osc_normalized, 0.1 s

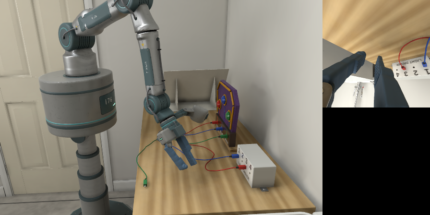R 610 -253 85, 57 -26 -78, 55 82 13, 28. Base. Camera 746 -1020 562, -28 90 -32, 96 29 -3

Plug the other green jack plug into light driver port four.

[-0.097, -0.029, -0.026, -0.020, 0.013, -0.111, 0.37, 0.000, 0.000, 0.000]
